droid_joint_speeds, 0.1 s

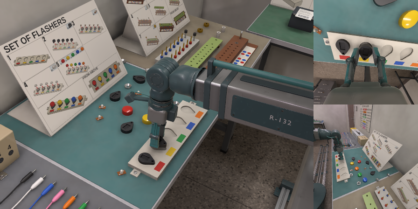R joints 1 83 22 10 0 -83 -11, 538 -9 45, 0 0 -100, 17 -98 0, 37. Torso joints 623. Camera 213 649 771, 35 -69 -63, -86 -50 6

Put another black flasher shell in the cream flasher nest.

[0.00, -0.07, 0.002, 0.001, 0.00, 0.07, 0.00, 0.72, 0.000]
